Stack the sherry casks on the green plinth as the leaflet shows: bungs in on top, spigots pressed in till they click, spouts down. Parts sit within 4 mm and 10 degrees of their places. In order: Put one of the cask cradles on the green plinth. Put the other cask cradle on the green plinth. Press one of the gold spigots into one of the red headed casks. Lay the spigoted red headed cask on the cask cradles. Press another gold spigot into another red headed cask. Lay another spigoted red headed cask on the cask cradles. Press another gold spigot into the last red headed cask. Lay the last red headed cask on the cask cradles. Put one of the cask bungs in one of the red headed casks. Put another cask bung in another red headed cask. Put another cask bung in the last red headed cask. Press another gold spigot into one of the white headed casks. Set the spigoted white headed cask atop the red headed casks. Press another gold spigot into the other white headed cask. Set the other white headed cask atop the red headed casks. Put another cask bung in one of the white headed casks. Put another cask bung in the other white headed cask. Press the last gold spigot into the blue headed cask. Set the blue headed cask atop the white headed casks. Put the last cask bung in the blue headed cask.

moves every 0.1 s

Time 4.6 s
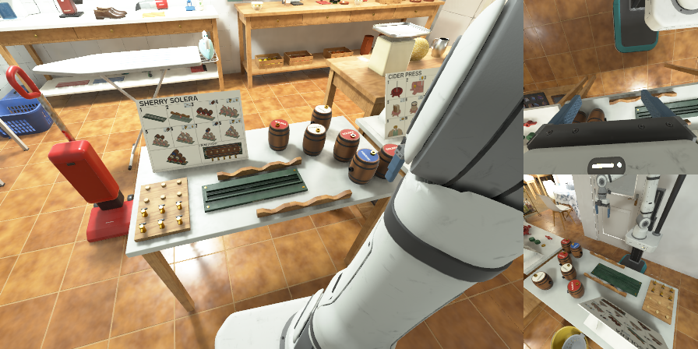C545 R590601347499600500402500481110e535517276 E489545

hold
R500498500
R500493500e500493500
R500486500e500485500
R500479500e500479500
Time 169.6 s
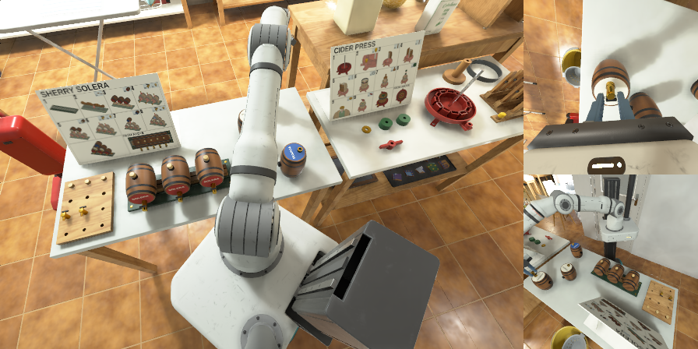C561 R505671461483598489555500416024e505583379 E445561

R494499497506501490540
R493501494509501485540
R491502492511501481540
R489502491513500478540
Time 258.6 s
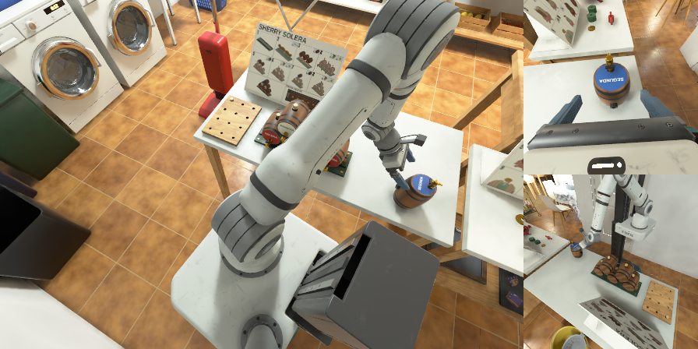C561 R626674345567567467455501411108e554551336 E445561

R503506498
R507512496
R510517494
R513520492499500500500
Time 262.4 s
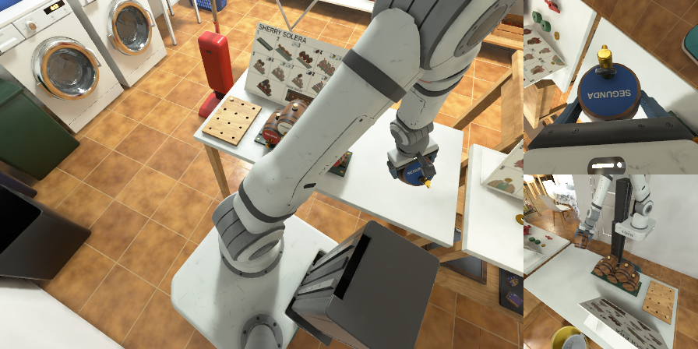C561 R619658342550586502416549477098e544530314 E445561

R473465508533524506500
R473466507532525508500
R474466506532525509500
R475466504532524510500
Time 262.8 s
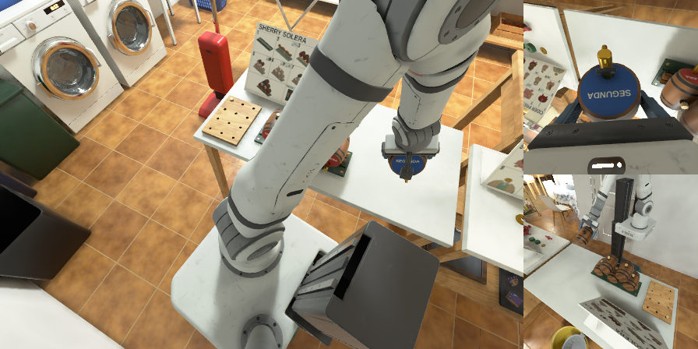C561 R607643345546584527413536534098e530520303 E445561

R475468502531523511500
R477472501527521512500
R482477500523517510500
R487484500516512508500
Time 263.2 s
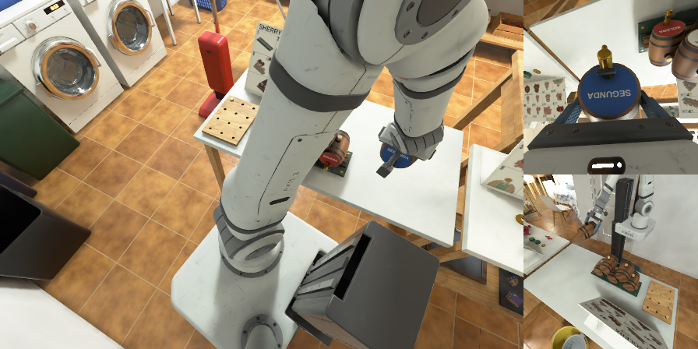C561 R599633345544579543422509562098e519515295 E445561

R491490499510507505500
R495495500
R498498500502501501500
hold
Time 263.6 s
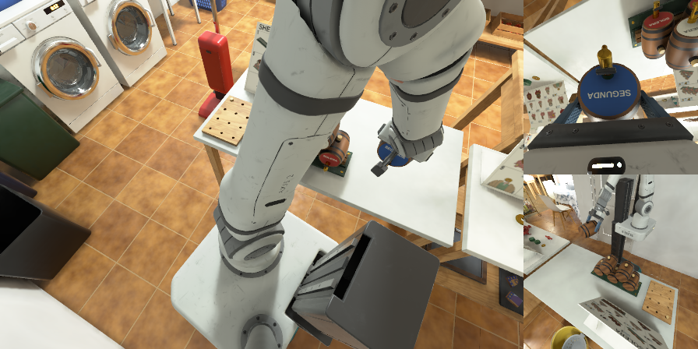C561 R597631345543577547426500568098e516514293 E445561

hold
hold
B506500506
R500498500500500499500 B517500517
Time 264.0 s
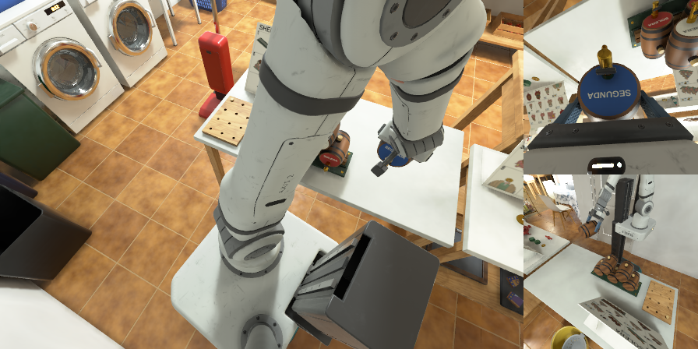C561 R597631345543577547426499568098e516514294 E445561

B530501532
R496498503 B540501545
B547501555
B551501566
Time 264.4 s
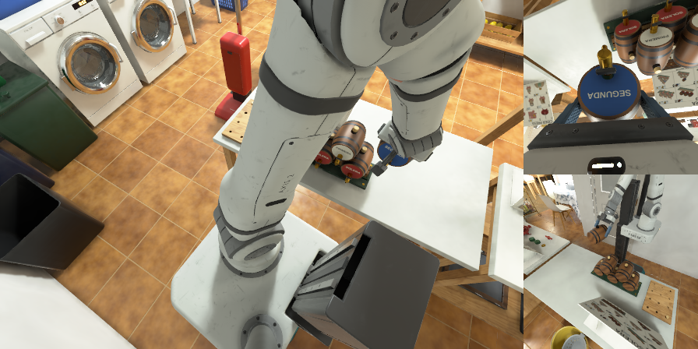C561 R597631345543577547427500568098e518514292 E445561

R499499500 B552502573
B550501573
B543501571
B534501564
